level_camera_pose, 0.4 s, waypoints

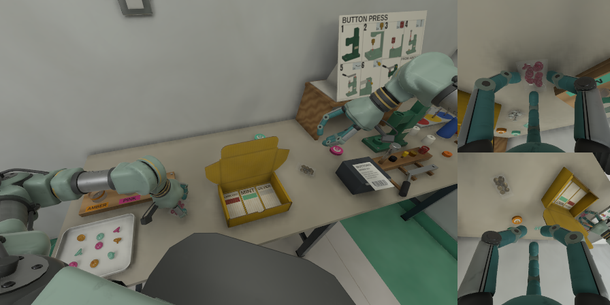R 305 369 432, -48 87 14, -86 -43 -27, 27, tips 0 -22 147, 18 11 146, -18 11 146. L -172 575 320, 12 97 22, -99 12 0, 42, tips 0 31 146, 25 -17 145, -21 -12 144. Base. Head 16 45. Camera 595, 0 71 70, 100 0 0
R576592358452587514414457473027t500500500i500500500m500500500 L457644330512597522401512500042t500500500i500500500m500500500 B500500500 E500500

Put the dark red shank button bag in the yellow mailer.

R577592358452587514414457473027 L464637330500599516401502484022t500490498i491508497m505503499 B500501500 E501500
